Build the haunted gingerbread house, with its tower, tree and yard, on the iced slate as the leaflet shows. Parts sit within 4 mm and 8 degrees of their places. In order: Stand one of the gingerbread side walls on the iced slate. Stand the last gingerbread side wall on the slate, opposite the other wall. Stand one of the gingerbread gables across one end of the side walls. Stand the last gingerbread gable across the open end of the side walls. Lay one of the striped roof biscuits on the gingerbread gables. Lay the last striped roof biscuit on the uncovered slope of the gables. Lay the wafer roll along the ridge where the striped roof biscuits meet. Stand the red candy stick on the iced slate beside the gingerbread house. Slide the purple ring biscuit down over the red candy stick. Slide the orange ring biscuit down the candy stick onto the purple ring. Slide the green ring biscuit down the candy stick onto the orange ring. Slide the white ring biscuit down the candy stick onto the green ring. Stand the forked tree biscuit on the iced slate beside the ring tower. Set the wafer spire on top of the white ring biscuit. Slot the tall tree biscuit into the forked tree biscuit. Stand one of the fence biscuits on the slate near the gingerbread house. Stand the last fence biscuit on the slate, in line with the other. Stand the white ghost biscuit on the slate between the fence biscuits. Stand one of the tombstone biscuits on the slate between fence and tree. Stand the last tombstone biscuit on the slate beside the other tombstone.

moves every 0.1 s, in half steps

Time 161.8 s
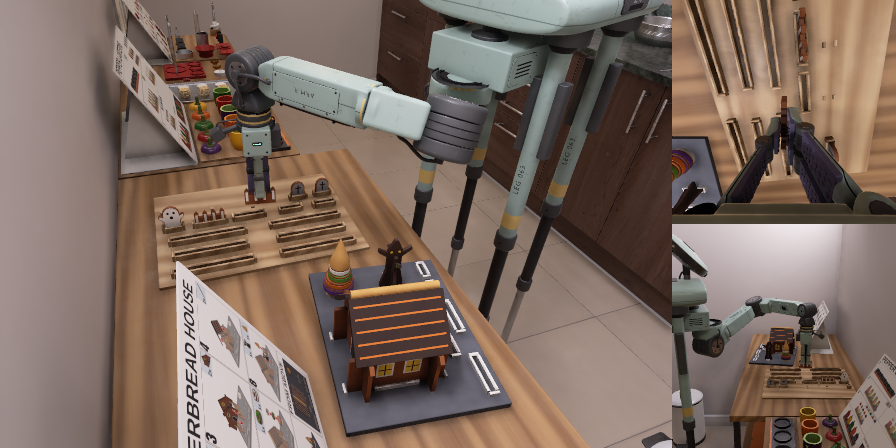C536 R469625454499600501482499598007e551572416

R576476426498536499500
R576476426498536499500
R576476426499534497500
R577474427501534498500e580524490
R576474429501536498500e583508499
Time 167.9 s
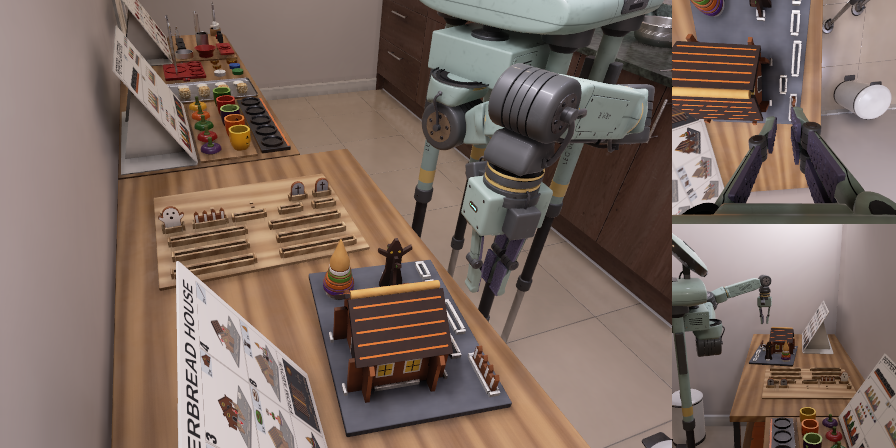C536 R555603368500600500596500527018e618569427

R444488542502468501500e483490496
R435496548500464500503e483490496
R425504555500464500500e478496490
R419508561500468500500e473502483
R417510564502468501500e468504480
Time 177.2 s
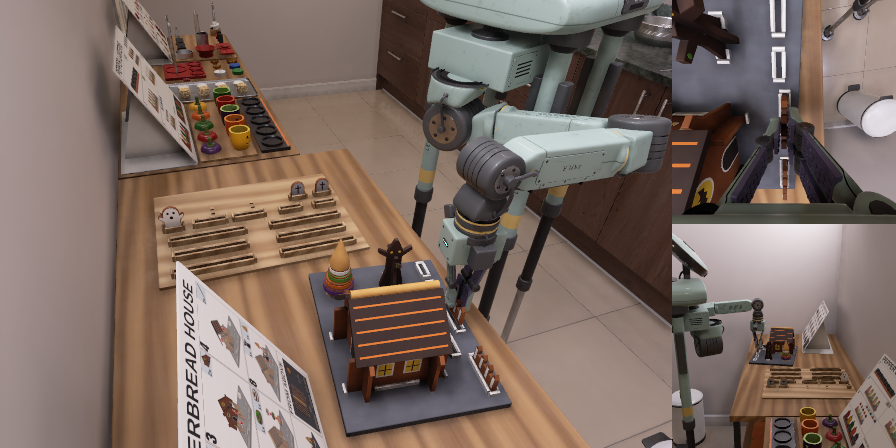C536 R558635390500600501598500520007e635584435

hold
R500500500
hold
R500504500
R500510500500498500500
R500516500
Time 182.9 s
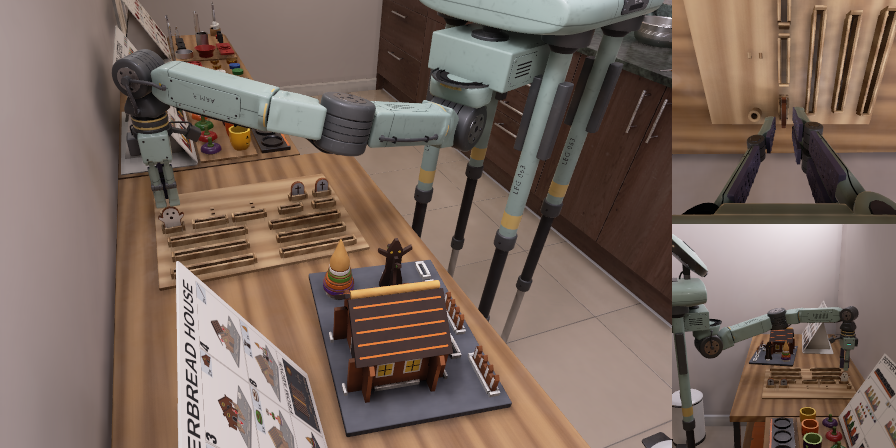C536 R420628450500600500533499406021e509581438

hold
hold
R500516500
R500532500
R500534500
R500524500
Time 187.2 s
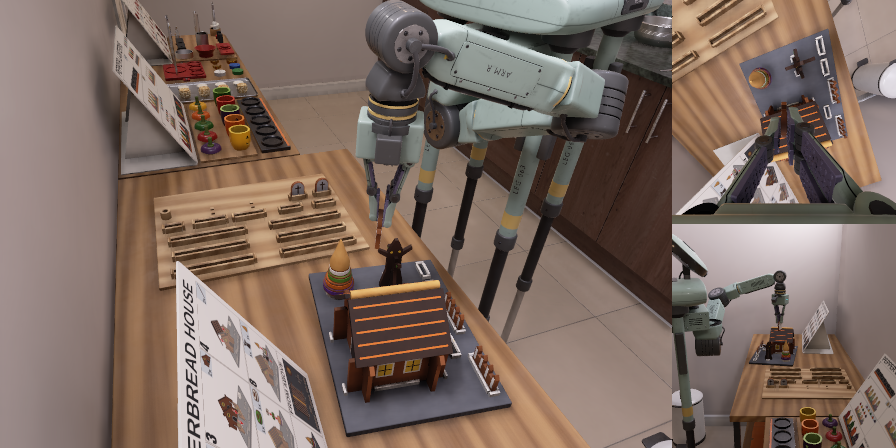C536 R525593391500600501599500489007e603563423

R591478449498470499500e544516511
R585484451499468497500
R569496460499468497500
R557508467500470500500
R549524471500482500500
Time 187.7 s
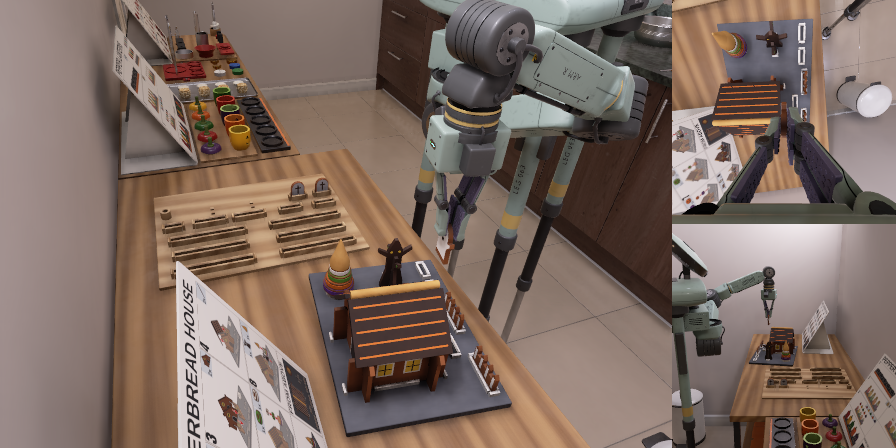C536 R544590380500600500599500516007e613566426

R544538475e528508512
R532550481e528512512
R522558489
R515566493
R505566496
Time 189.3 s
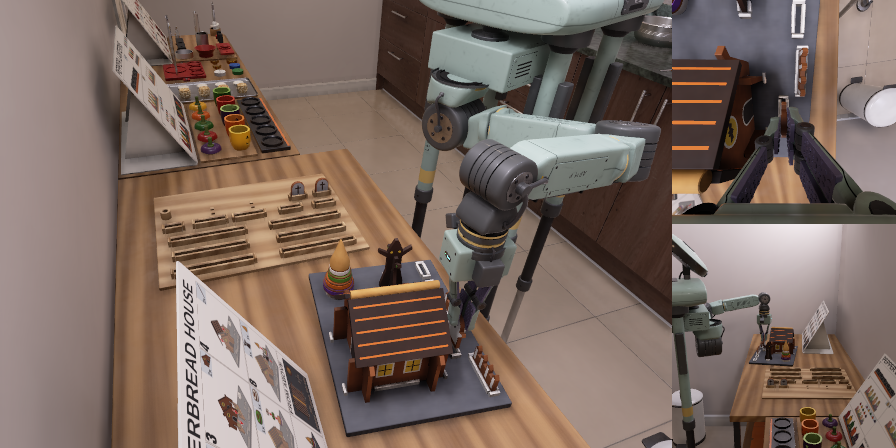C536 R554629374500600500598500521007e626584427

R497508501
R497516501
R499516502
R500514500
R500512500
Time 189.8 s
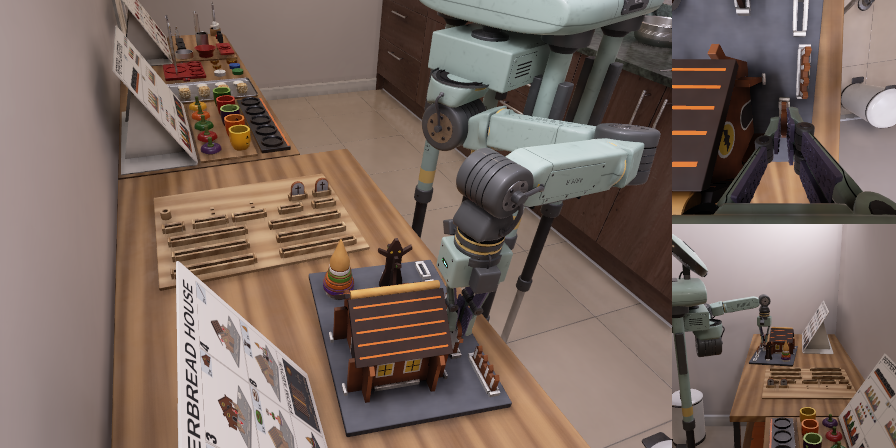C536 R554632374500600500598500521007e626585427

R500510500
hold
R500502500500500500508
R500500500
hold
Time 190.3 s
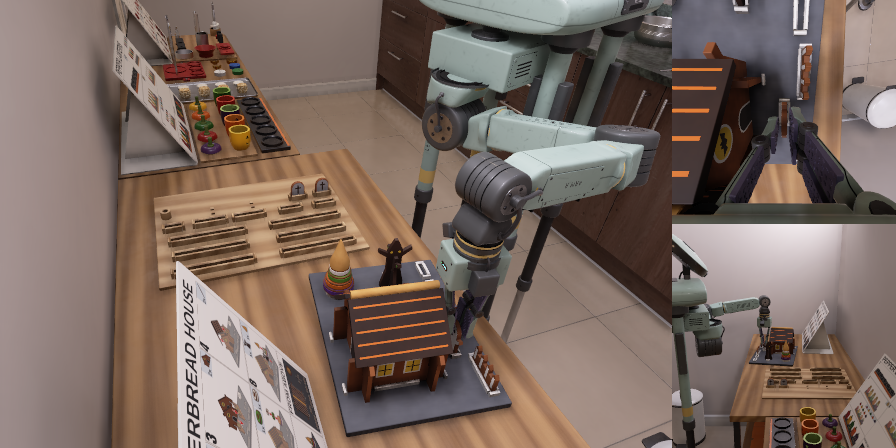C536 R554633374500600500598500521015e626586427

hold
hold
hold
R500484500
R500464500
R500436500
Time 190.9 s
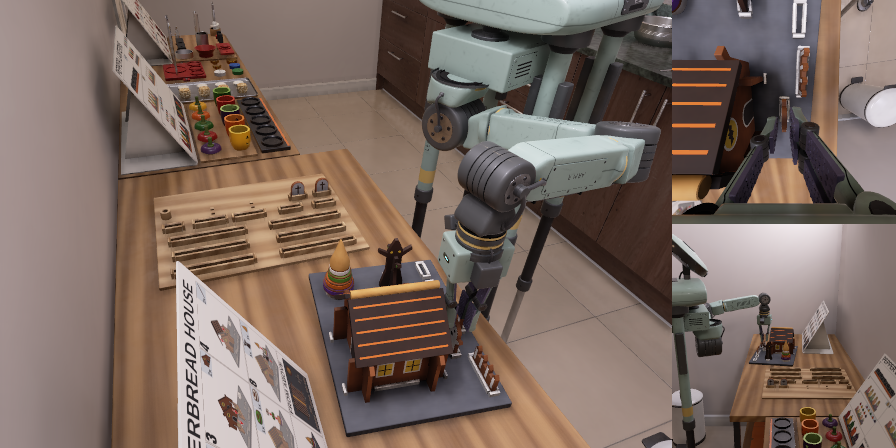C536 R554630374500600500598500521015e626584427

R500412500
R499400502
R497400505
R490420518500498500500
R484444533500494500500
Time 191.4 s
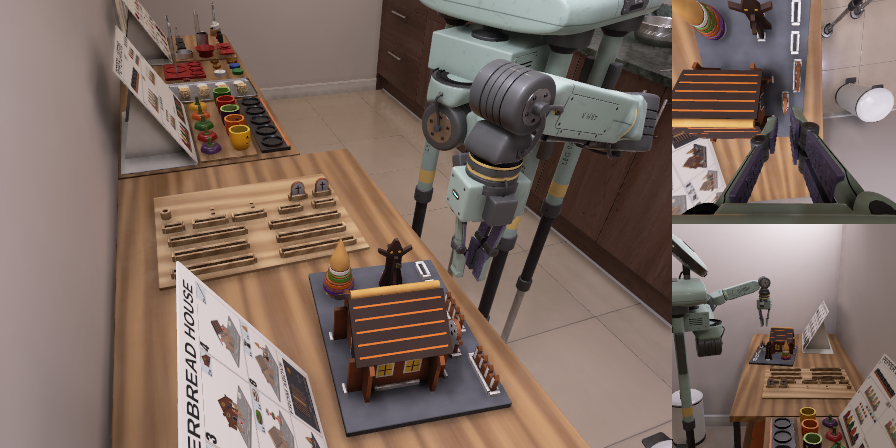C536 R552604377500600500598500522015e621572428

R480472542500484500500
R478494546500472500500
R470508562500466500500e507478517
R463516579501464498506e506486512
R460518586501464498500e505500503
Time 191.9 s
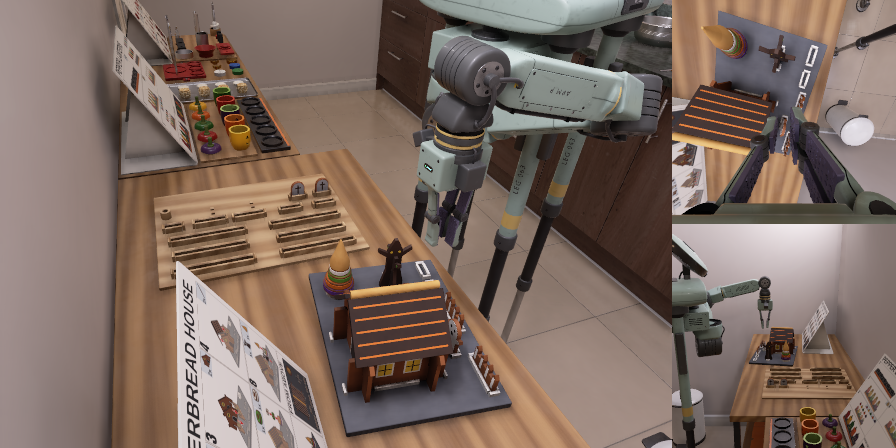C536 R544604394501600500588499548017e622567432

R458520585502464501500e501504498
R458520585502464501500e495504494
R458520585502464501500e491502492
R456520589502462501500e485510483
R460518586502464501500e480502486
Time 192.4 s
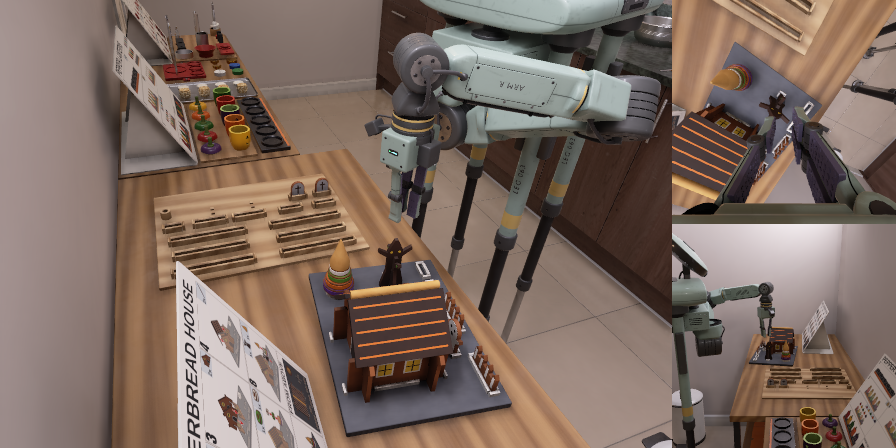C536 R533609418501600500566500575021e621568430

R460520586502464501500e474500485
R457520587502464501500e468498480
R457518587502464501500e458500473
R457518587502462501500e449496475
R458520585502462501500e445496474
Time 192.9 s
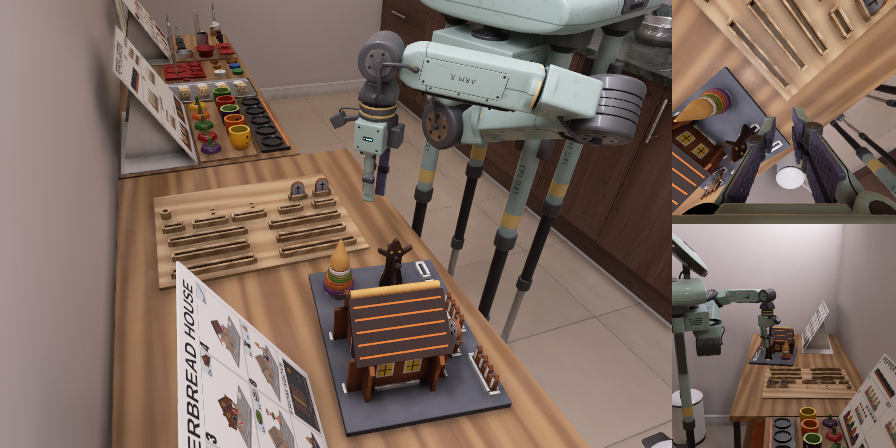C536 R522614441501600500537500593021e611566425

R457520587502464501500e433496473
R458518585500464500500e421506467
R457518587500462500500e409514464
R457520587502464501500e402512469
R458520585502464501500e396514474
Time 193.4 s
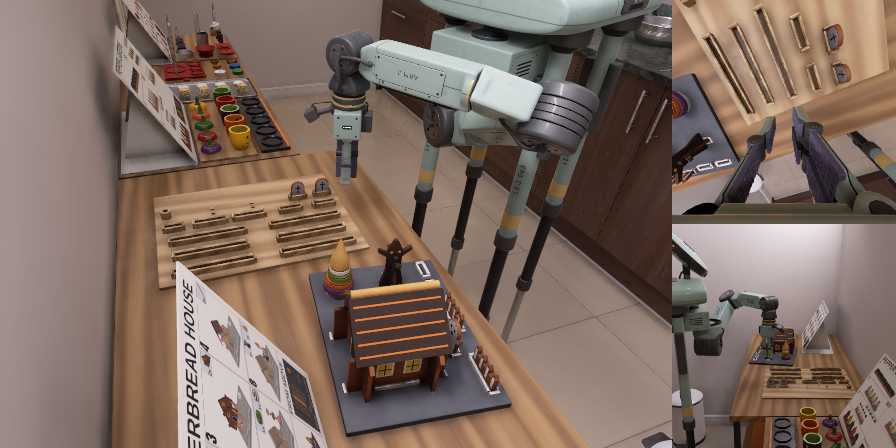C536 R510620465501600499503501600021e588567417

R460518586502464501500e391510485
R458518585502464501500e384514493
R458518585501464503500e379520499
R463518579502466501500e386520506
R473520557502474501500e415524507
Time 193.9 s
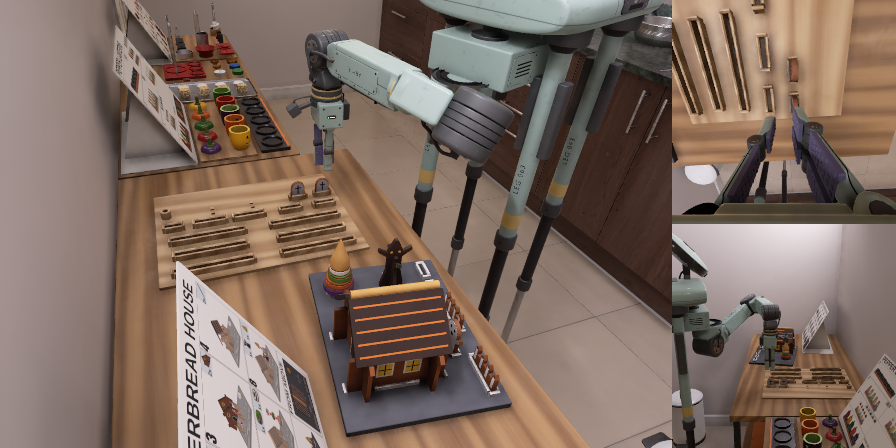C536 R500625487501600500471501596021e557570415

R484524533502484501500e451520505
R493530514
R497530505500498500500
R500520500
hold
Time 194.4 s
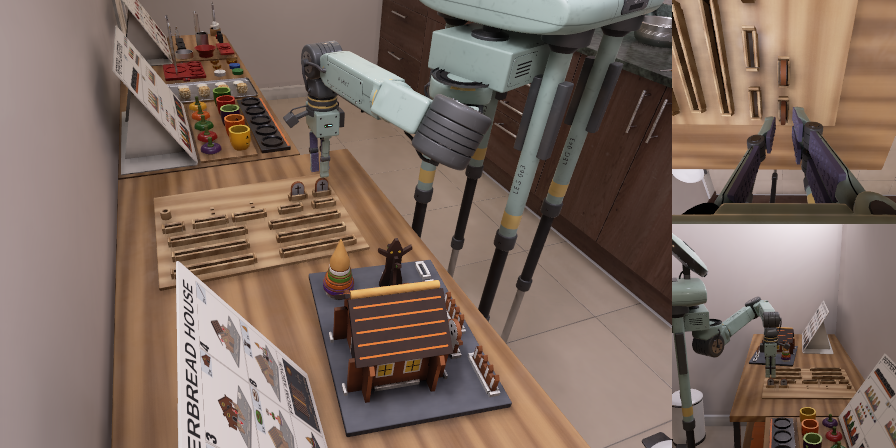C536 R498631490501600500467501594021e549573416

hold
hold
R500510500
R500520500
R499530497
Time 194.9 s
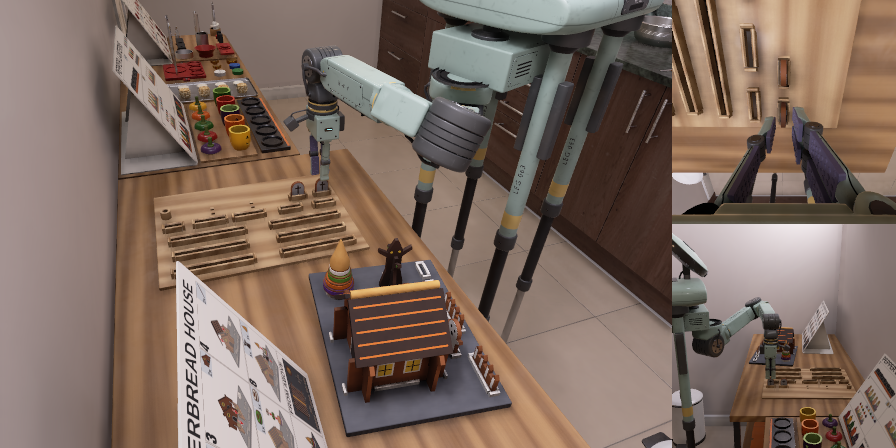C536 R498634490501600500467500594021e549574416

R499536497
R500530500
R500518500
hold
hold
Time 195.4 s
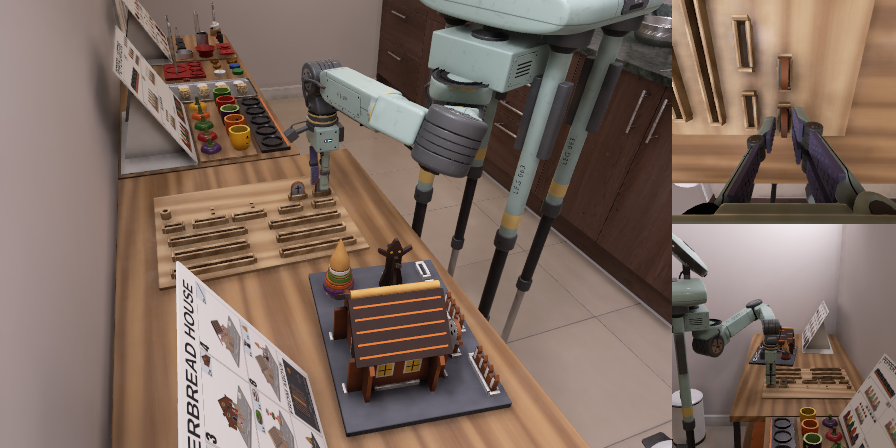C536 R498639490501600500467500594021e549577415

R500500500501500503487
hold
R500500500500500500500
hold
hold
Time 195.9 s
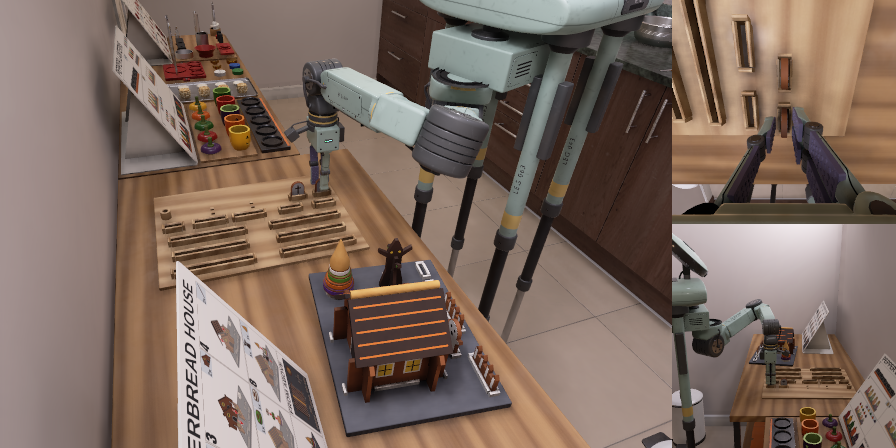C536 R498639490500600500467500594021e549577415

hold
hold
hold
hold
hold
R500482500
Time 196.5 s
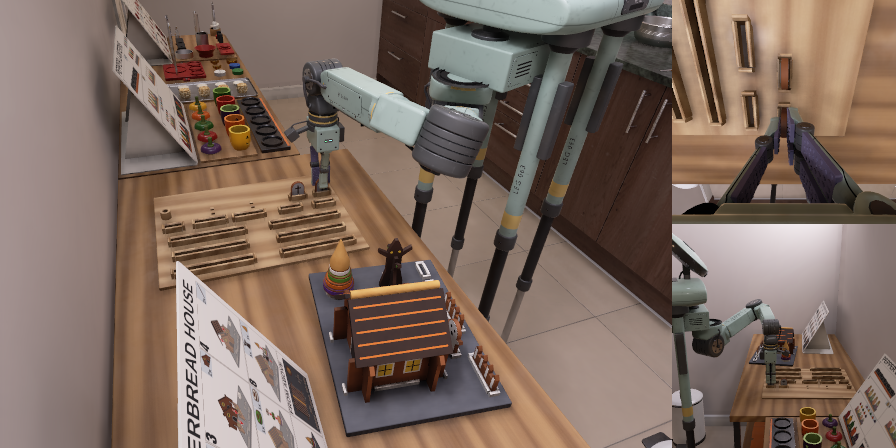C536 R498639490500600500467500594007e549577415

R501464498
R508446488
R513438477500502500500
R515456474500514500500
R519480472501526498500e527528485
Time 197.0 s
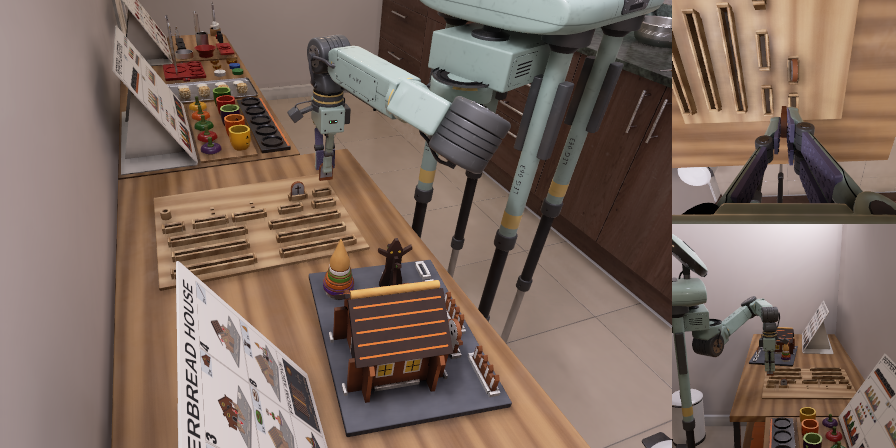C536 R501626485499600500473500596007e556574414

R527492458499534497500
R537494443498536499500
R542492436500538500500e587522487
R543492435500538500500e604500497
R543490435498538499500e608486506
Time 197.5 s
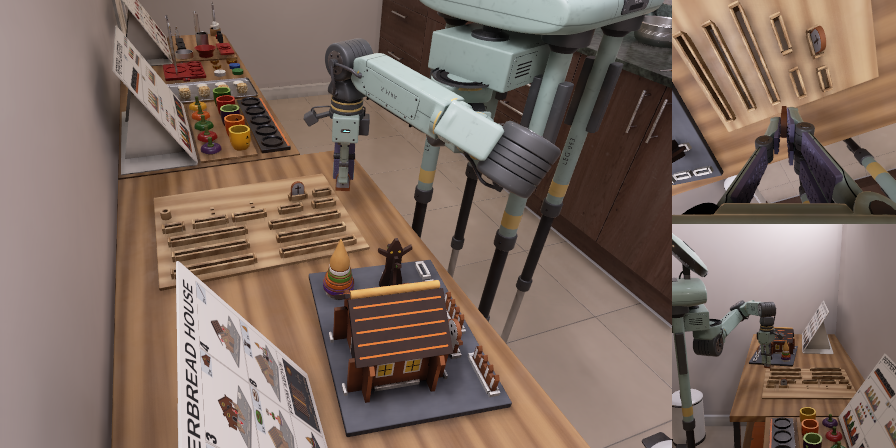C536 R512624469500600500507500600007e575581410

R542490436498538499500e605484514
R543492435500540500500e603486523
R542492436500540500500e597492525
R542492436498538499500e582500525
R542492436498538499500e575508525
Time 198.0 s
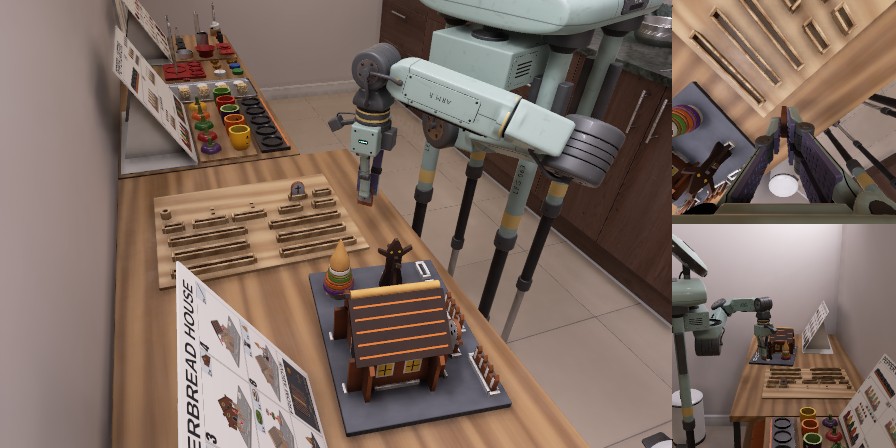C536 R523622452500600500543500590007e602580416

R543490435499538497500e576498531
R542490436500538500500e570490539
R542492436500540500500e568486542
R543492435498540499500e561480545
R540492435498538499500e550488537
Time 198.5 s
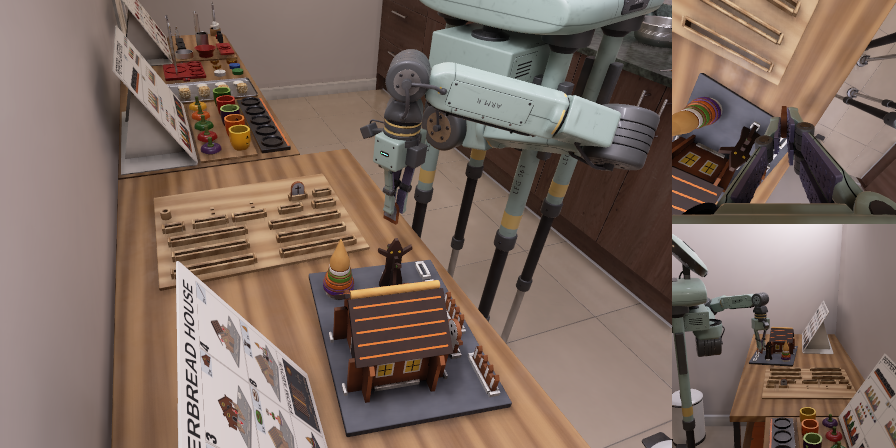C536 R535619434500600500572500569007e621578426

R541490434498538499500e543496532
R542492436500538500500e536500529
R542492436500540500500e533494530
R536494445498540499500e526492525
R529498454498538499500e517486521
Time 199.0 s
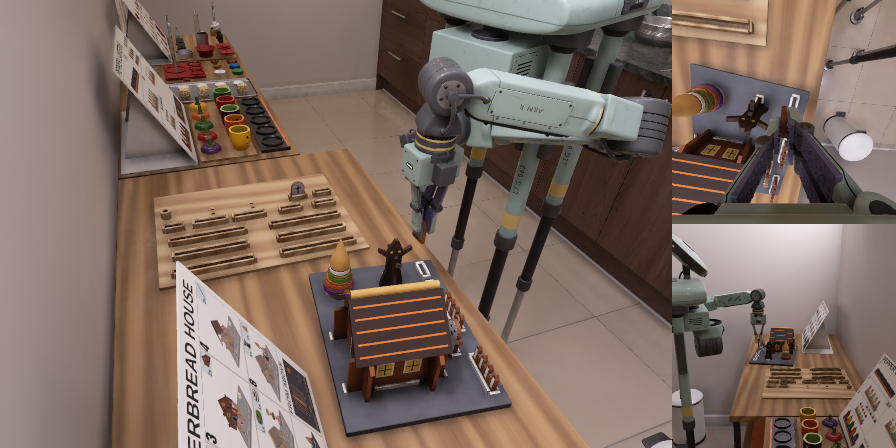C536 R545618418500600501592500539007e631577434

R521502466498536499500e516488519
R518506474498534499500e509500508
R520522470500520500500e512520504
R523538463
R519552469
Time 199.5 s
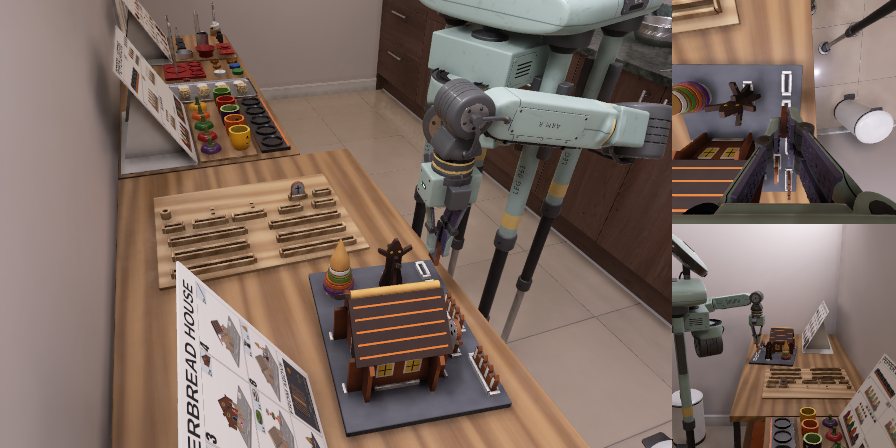C536 R551624409500600501598500521007e635579436

R511558481497500501500
R506554492
R504542498
R500522500500500500500
hold
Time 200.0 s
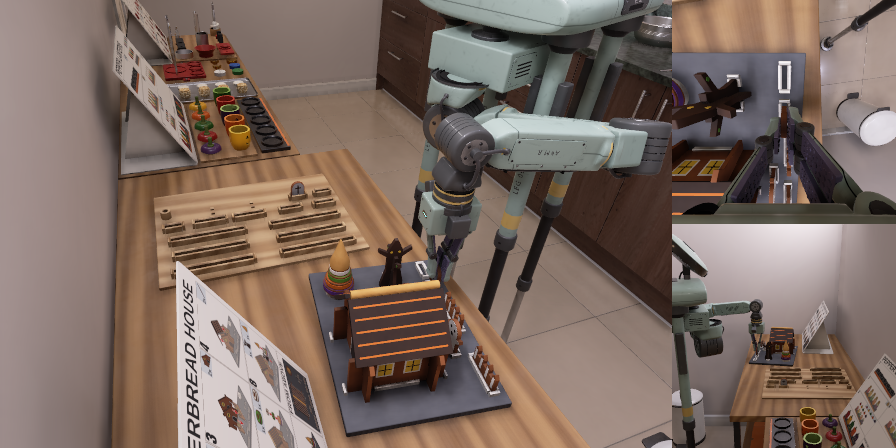C536 R552634407500600500598500520007e637586436

hold
hold
R500508500
R502514501
R502516501
R500514500
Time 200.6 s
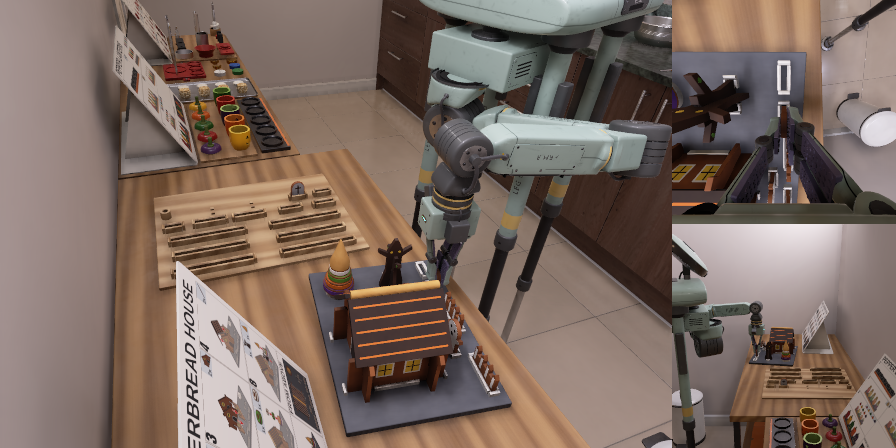C536 R552637407500600500598500521007e637587436

R498510499
R500508500
R499506502
R499502502500500500511
R500500500
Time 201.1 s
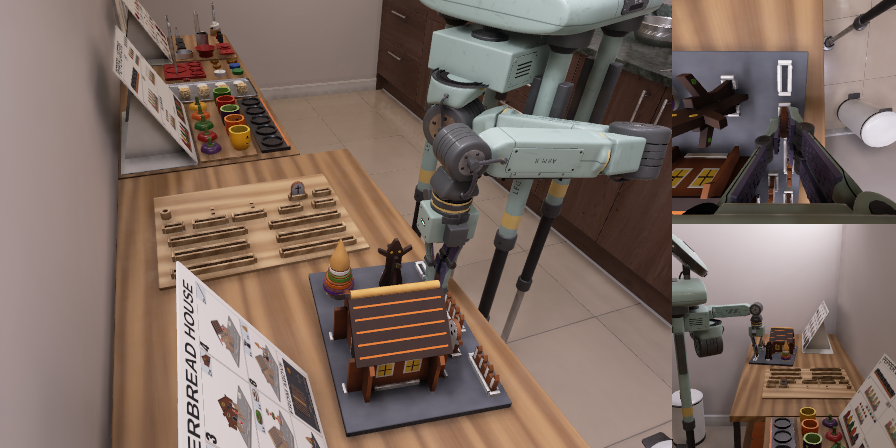C536 R552638407500600500598500521009e637588436

hold
hold
hold
hold
R500484500
R499464502
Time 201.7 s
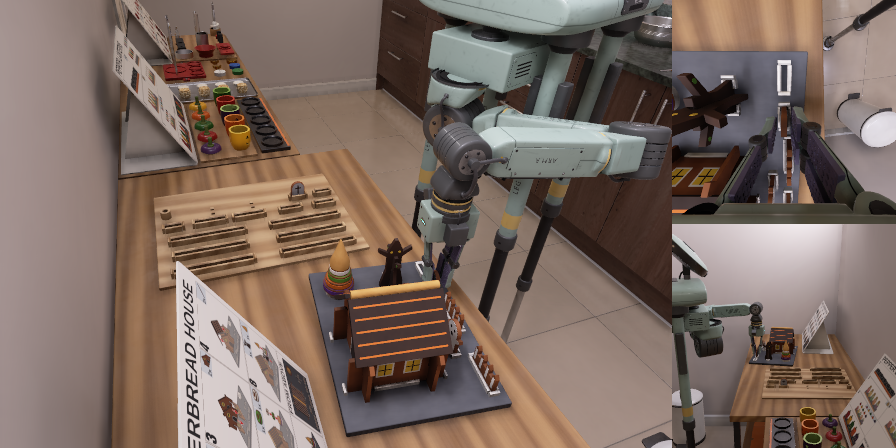C536 R552637407500600500598500521018e637588436

R495436504
R490416510
R476412527
R463422543500498500500
R466452539500484500500
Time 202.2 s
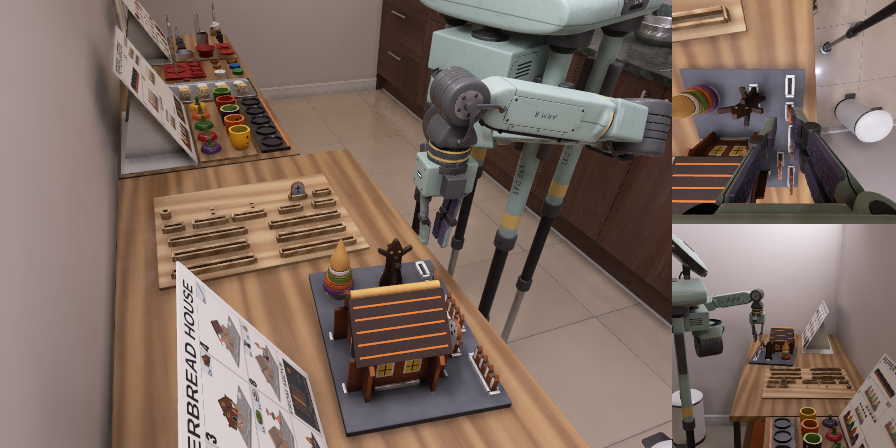C536 R547617413500600499598500521018e632576435

R471478531501472498500
R472492530503466499500e484458506
R470498533502464501503e485466504
R467502541500462500500e479492485
R459504549500462500500e471500475
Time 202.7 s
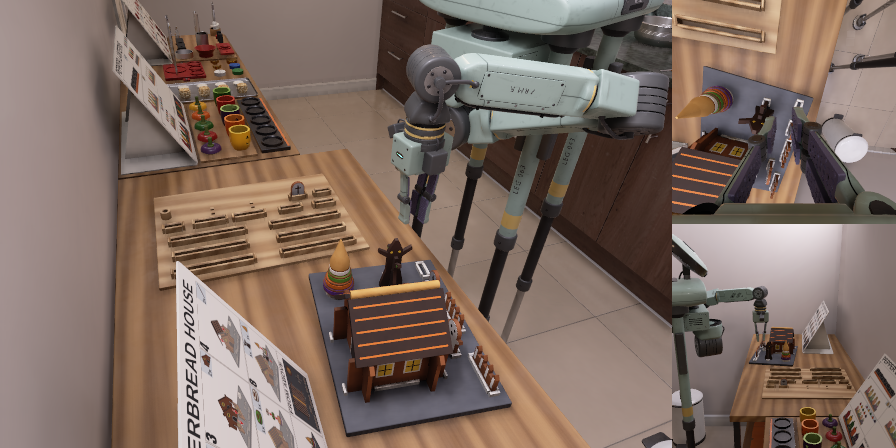C536 R539614422500600500587500550021e627568435

R452508552500464500500e461502468
R450510555500464500500e457498468
R450510558502462501500e451500466
R449510560502462501500e447494468
R449510560501464503500e441498469
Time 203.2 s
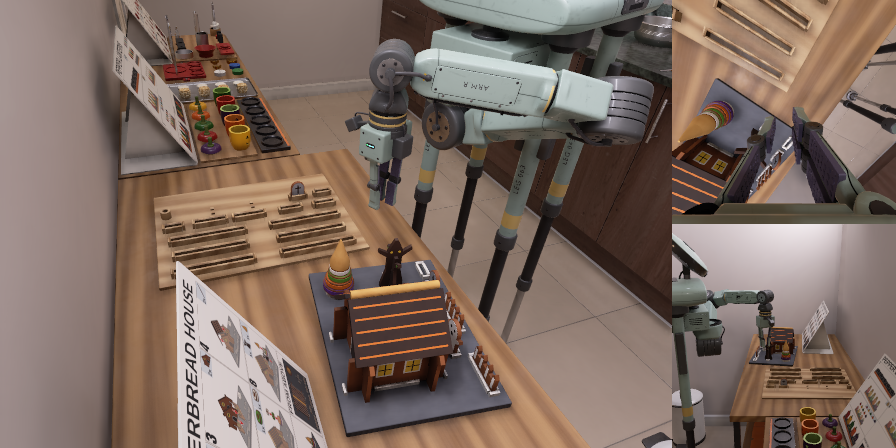C536 R526616437501600500564500577021e614567426

R447510558499462502500e431508462
R449512557500462500500e426506466
R449512557502462501500e423498474
R450510558502464501500e421504474
R449510560500462500500e408514471
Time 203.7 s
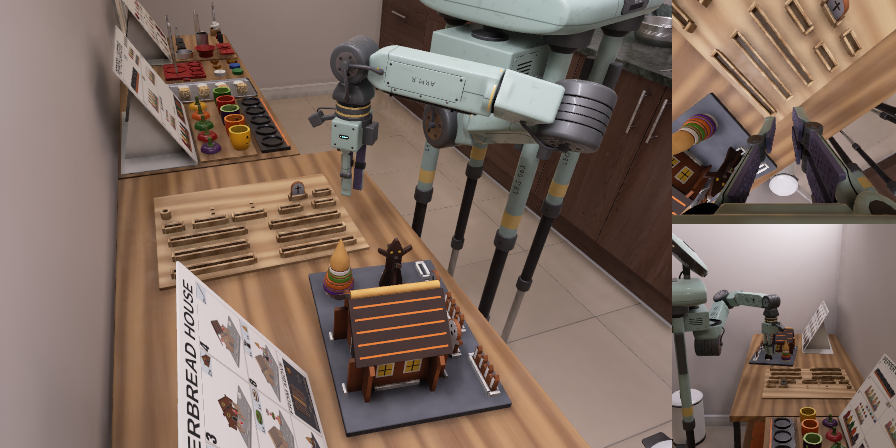C536 R512619453501600500534500594021e594567418

R447510558500462500500e406518474
R447510558502462501500e411506487
R450510558501464503500e414504494
R450510558499464502500e412500500
R449510557500464500500e408506502
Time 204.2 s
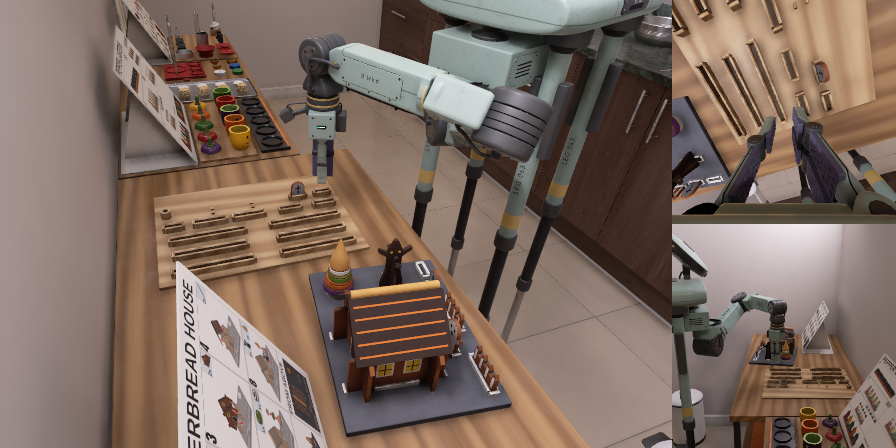C536 R499622468501600500503500600021e568569415

R449510557502464501500e411504509
R451510556502464501500e416512510
R456510550499466502500e425510514
R468514536499476502500
R480520525501484503500
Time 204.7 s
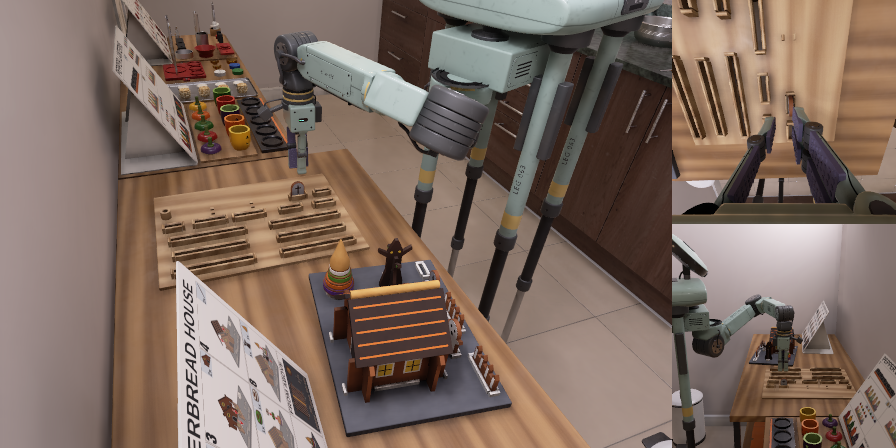C536 R485625483501600499470501595021e547570418

R492526512
R497530505
R499522502
R500508500500500500500
hold
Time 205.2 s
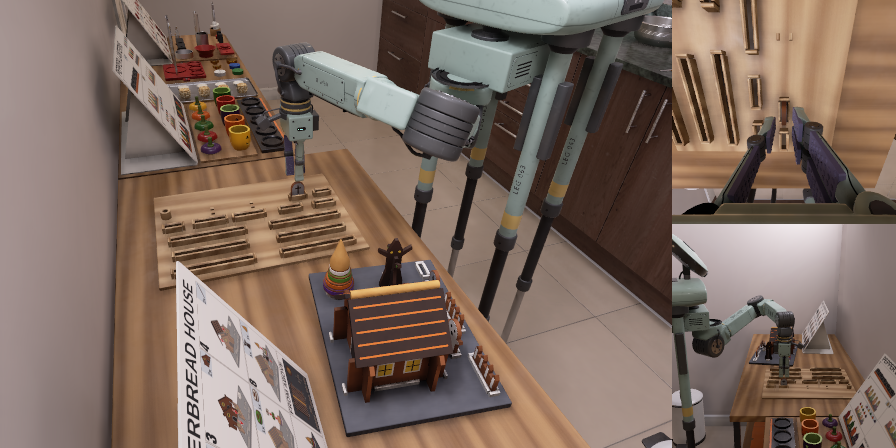C536 R484631485500600500467500594021e545571418

hold
R500508500
R500520500
R500532500
R500536500
